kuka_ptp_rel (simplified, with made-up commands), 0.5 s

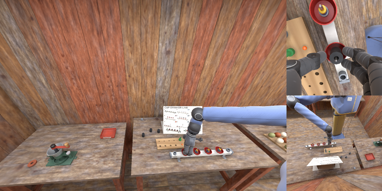R joints 90 75 -116 122 -67 -12 -17, 518 -478 103, -1 2 -100, -87 49 2, 33, tips 0 -28 177, 15 27 178, -15 27 178. Torso joints 890. Base. Camera 143 -31 882, 85 -20 -50, -23 -97 0

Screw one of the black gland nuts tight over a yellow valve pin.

PTP_REL {A1 1.81, A2 -1.53, A3 -2.30, A4 -0.11, A5 -0.39, A6 0.24, A7 -50.91}
GRIP(32.8)
